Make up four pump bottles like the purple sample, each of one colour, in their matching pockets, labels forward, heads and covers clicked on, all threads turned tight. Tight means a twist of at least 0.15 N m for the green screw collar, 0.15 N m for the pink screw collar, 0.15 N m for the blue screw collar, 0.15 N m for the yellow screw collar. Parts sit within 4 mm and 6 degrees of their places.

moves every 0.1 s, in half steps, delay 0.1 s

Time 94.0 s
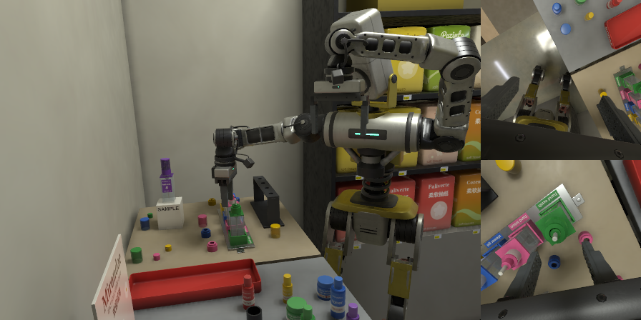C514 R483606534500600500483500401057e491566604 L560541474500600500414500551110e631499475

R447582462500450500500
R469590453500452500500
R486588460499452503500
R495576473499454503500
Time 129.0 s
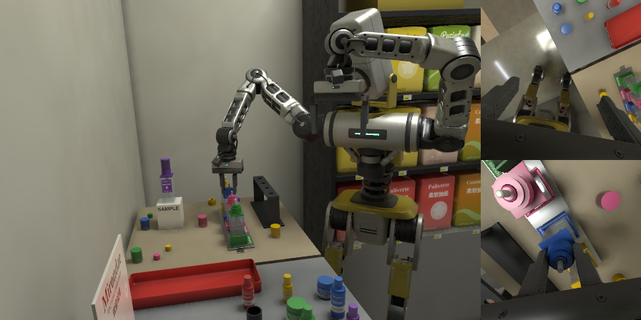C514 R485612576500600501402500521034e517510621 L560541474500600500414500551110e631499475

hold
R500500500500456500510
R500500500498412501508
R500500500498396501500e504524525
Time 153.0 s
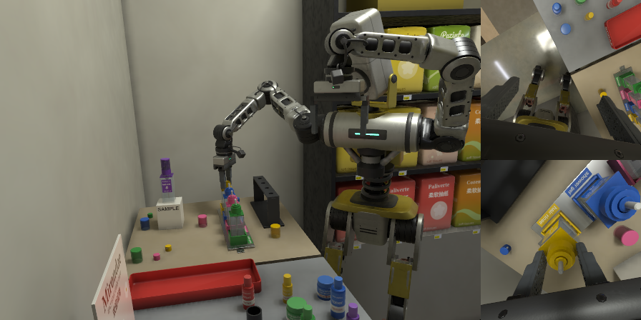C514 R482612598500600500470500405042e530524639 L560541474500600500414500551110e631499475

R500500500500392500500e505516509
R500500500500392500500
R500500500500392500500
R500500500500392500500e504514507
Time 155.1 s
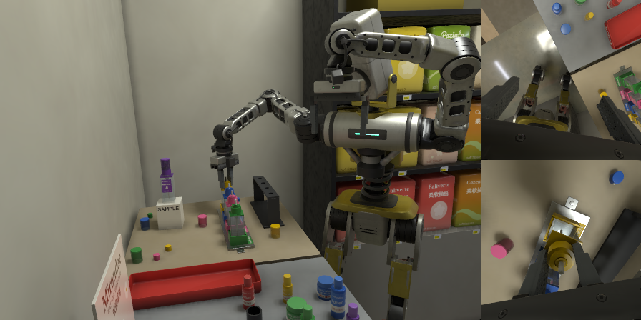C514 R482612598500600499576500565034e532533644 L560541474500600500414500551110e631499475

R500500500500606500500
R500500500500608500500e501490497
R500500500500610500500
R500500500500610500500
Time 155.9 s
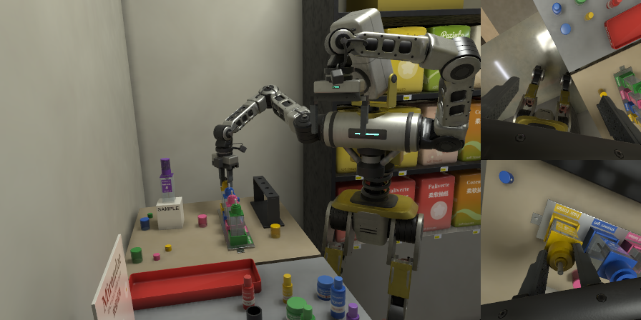C514 R482612598500600500560500420034e531528642 L560541474500600500414500551110e631499475

R498500501501608502500
R500500500501608502500
R500500500501610502500e498486492
R500500500500610500500
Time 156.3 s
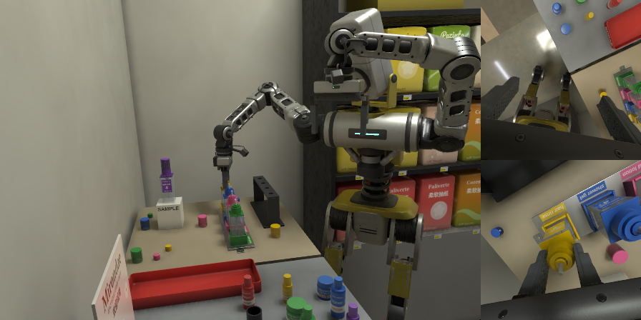C514 R482612598500600500481500402034e530525640 L560541474500600500414500551110e631499475

R498500501500608500500
R500500500500610500500e495486491
R500500500500614500500
R500500500500606500500
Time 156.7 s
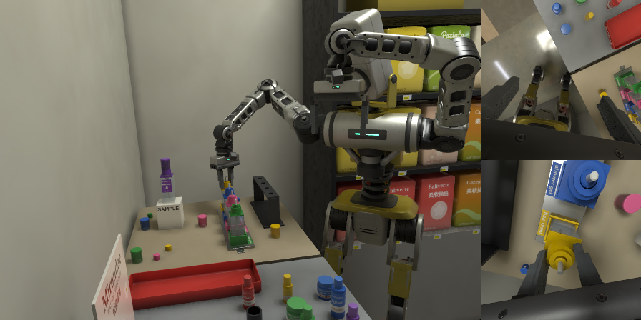C514 R482612598500600501415500447035e530522638 L560541475500600500414500551110e631499475

R500500500500566500500
hold
hold
hold
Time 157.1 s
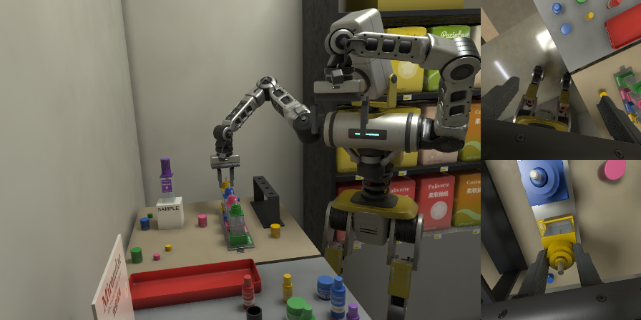C514 R482612598500600501402500483034e529519636 L560541474500600500414500551110e631499475

R500498500500502500513
R500492500500500500500
R500478500
R499462498e516496505
R490444489e513494504
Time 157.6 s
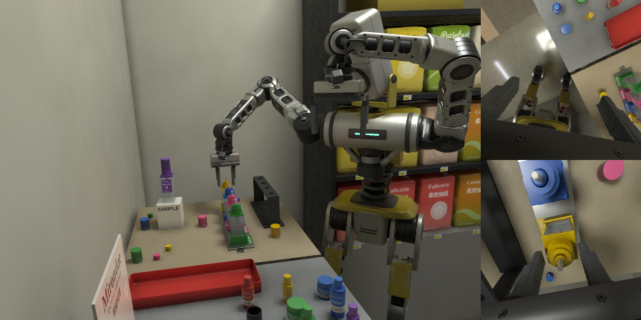C514 R482610598500600501402500482047e530518636 L560541474500600500414500551110e631499475

R480430479500498500500e503492496
R468436465503486501500e478498489
R458450450503472501500
R450470438503460501500
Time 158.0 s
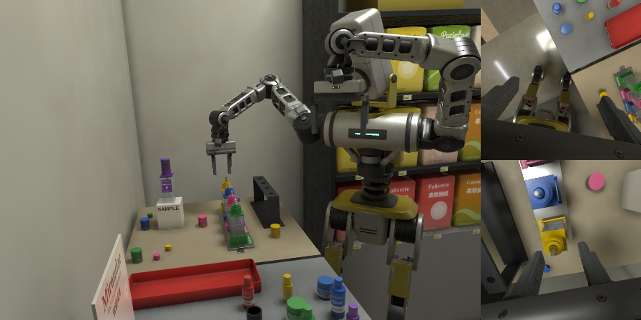C514 R478596593499600502402500478047e530517636 L560541474500600500414500551110e631499475

R447486433505456502500
R448498430505454502500
R450506429504454503500
R451512431502454504500
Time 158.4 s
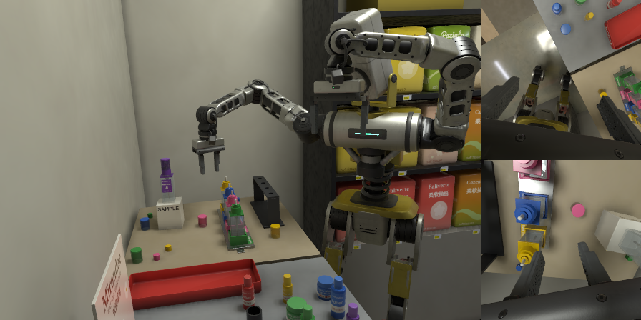C514 R466592579498600504415500448047e515523629 L560541474500600500414500551110e631499475

R451516431502454504500
R453522430502456504500e437580456
R453526427503456505500
R456528428503454505500
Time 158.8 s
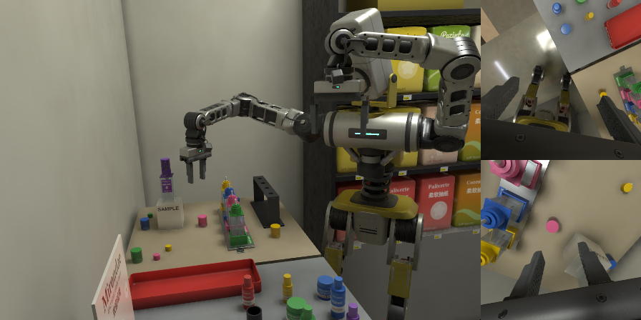C514 R456595563494600505438500422047e500536619 L560541474500600500414500551110e631499475

R458532432503454505500
R458534432500456504500
R459536429500456504500
R461538428501454506500
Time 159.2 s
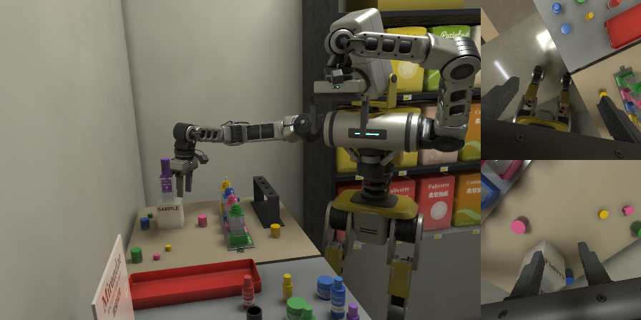C514 R446602548490599503468500405047e491564604 L560541474500600500414500551110e631499475

R463540429501452506500
R464542431499454507500
R464544431499454507500
R463548433499454507500
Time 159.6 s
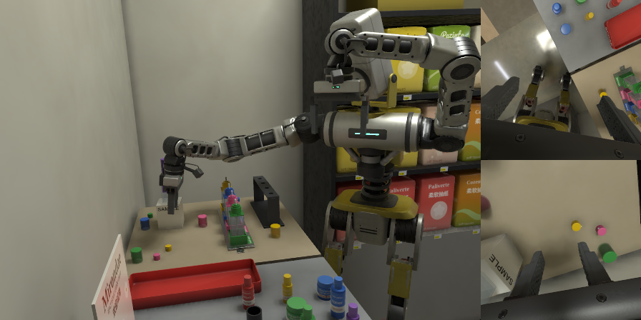C514 R438611532486599500503500400047e489574588 L560541474500600500414500551110e631499475

R467552436497454506500
R470558441497454506500
R472560447497454506500
R477558460497454506500
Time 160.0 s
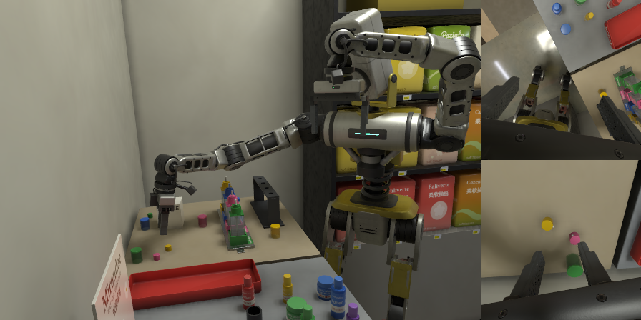C514 R431623518484599494537500407047e490577574 L560541474500600500414500551110e631499475

R485550476497458506500
R492528488497474506500
hold
hold
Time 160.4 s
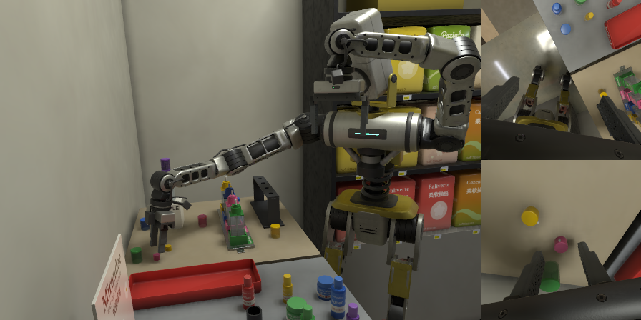C514 R428634512484598487562500422047e491579567 L560541474500600500414500551110e631499475

R498500501500500500500
R498500501
hold
R500502500500500500496
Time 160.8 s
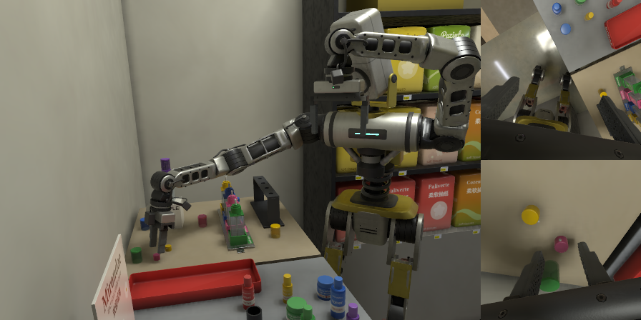C514 R428634512483598487563500422047e491579568 L560541474500600500414500551110e631499475

R498512496
R495524496499500498500
R495524496
R496516497
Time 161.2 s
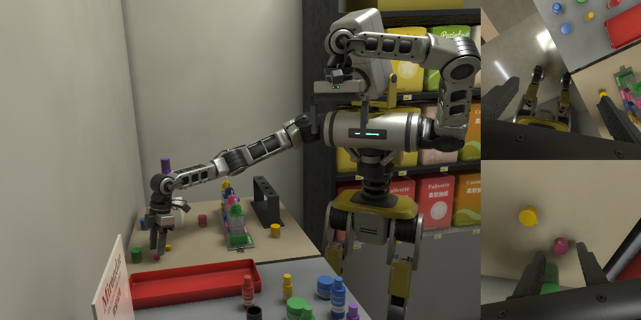C514 R428637512484598487563500422043e491580566 L560541474500600500414500551110e631499475

R499508498
hold
hold
R501500502500500500465
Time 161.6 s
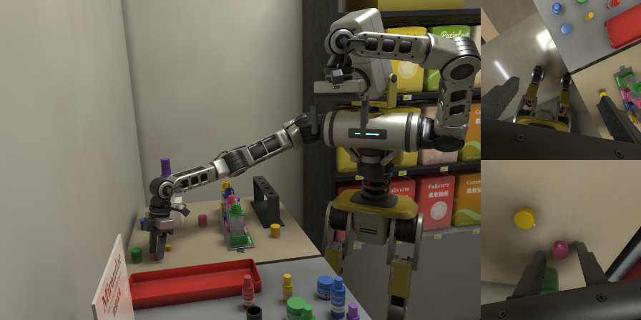C514 R427639511484598486563499422043e492580564 L560541474500600500414500551110e631499475

hold
R500498500
hold
hold
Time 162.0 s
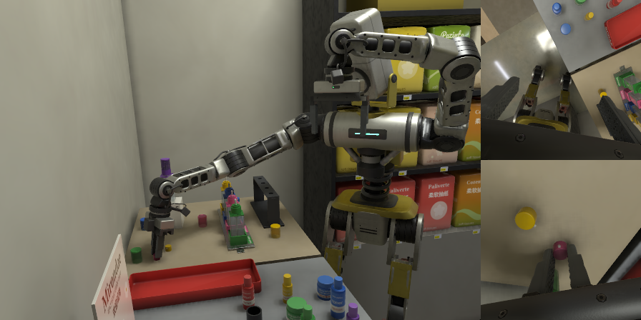C514 R427639511484598486563499422019e492580565 L560541474500600500414500551110e631499475

hold
R500496500
R505476502500502500500
R513456507500506500500
R533442521500510500500
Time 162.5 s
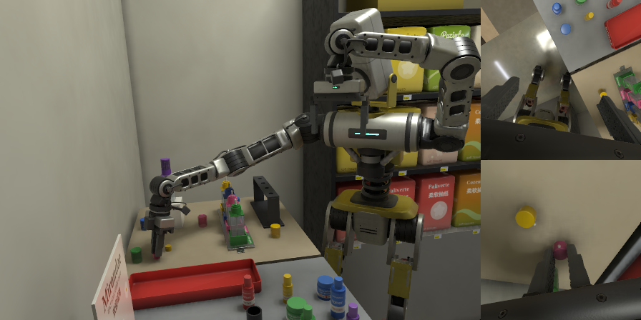C514 R428636511484598487563499422019e491580566 L560541474500600500414500551110e631499475

R553436533499512498500
R567438542499514498500
R571444546501514497500
R572448548501514497500
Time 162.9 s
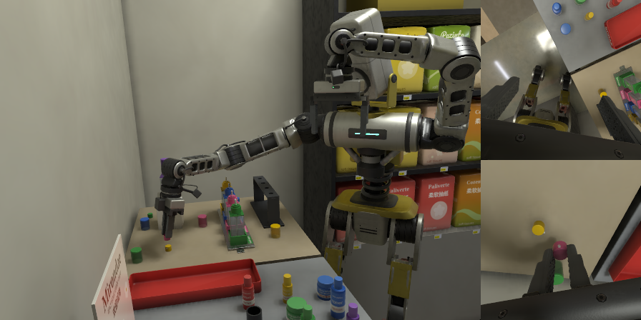C514 R438623518482598487555499417019e490578583 L560541474500600500414500551110e631499475

R572450548501514497500
R573452550502514499500
R574454552500514500500
R572454553499514498500
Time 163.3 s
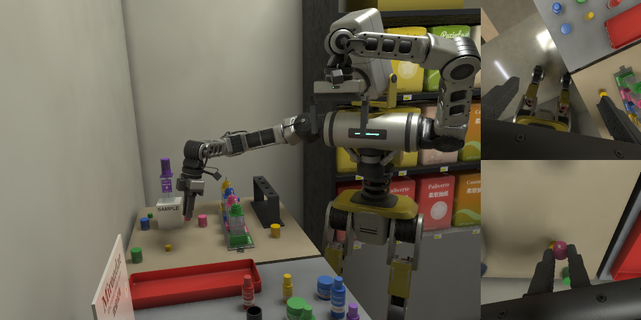C514 R454612529481598490546500411019e491568601 L560541474500600500414500551110e631499475

R574454552499514498500
R574456552501514497500
R575460554501514497500
R576464555499514498500
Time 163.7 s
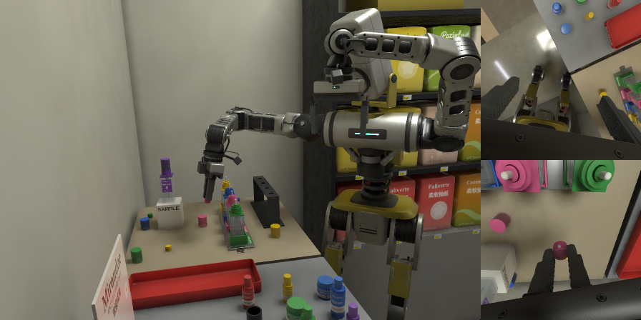C514 R470602540480598492537500407019e496544615 L560541474500600500414500551110e631499475

R574468556499514498500
R560482546499514498500
R542498533499514498500
R520504517
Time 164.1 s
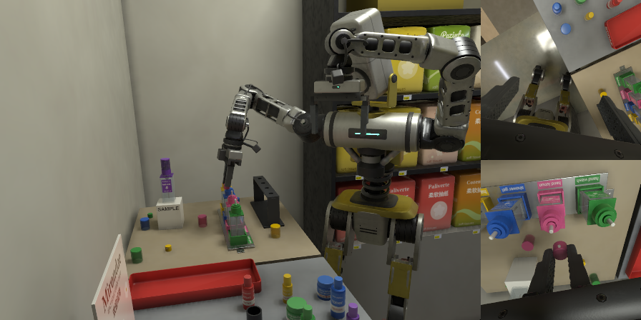C514 R486596552479598494527500404019e509525624 L561541475500600500414500551110e631499475

hold
R500500500
hold
hold
R500506500500502500500
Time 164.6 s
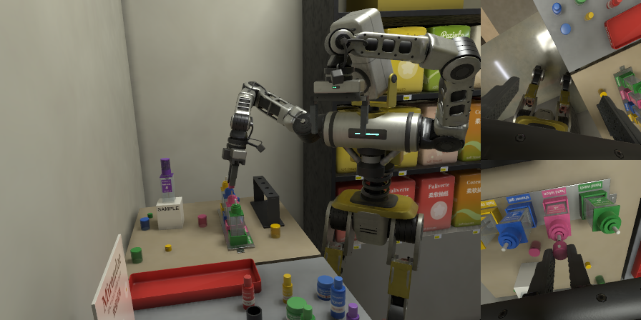C514 R488596554480598494523499403019e512523626 L560541474500600500414500551110e631499475

R500514500
R500516500
R500516500
R501518502
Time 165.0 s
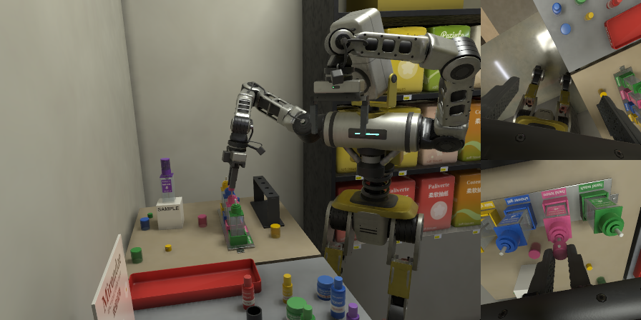C514 R488599554480598495523499403019e511523625 L560541474500600500414500551110e631499475

R500522500
R500526500
R500532500
hold
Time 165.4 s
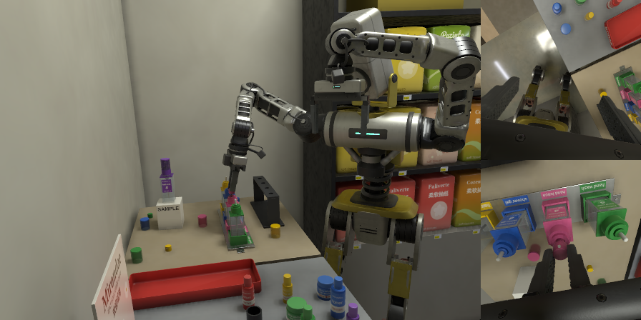C514 R488601554479598494523499403019e510524624 L561541475500600500414500551110e631499475

hold
R500516500
R500506500
R500502500
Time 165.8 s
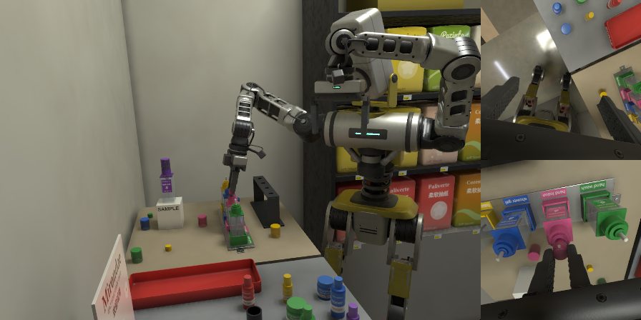C514 R488601554479598494523499403018e510524624 L561541474500600500414500551110e631499475

hold
hold
hold
R500500500500500500525
R500496500
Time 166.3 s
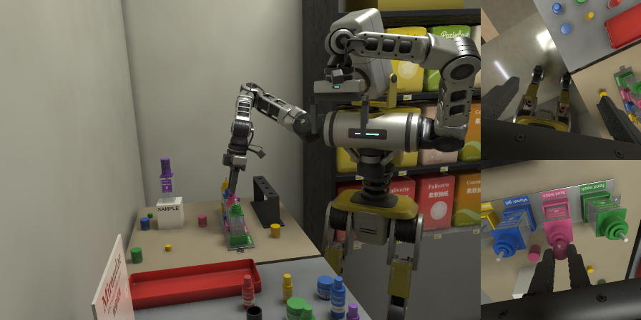C514 R488601554480598495523499403019e510524624 L560541474500600500414500551110e631499475

R496480500500498500500
R487470496500494500500
R464482487500486500500
R437504479500478500500
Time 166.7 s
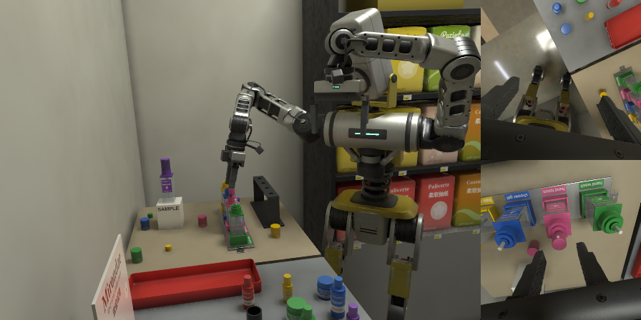C514 R486597553480598494526499403044e511523625 L560541474500600500414500551110e631499475

R422524471500474500500
R418538468500474500500
R419546465501474502500
R420550463501474502500
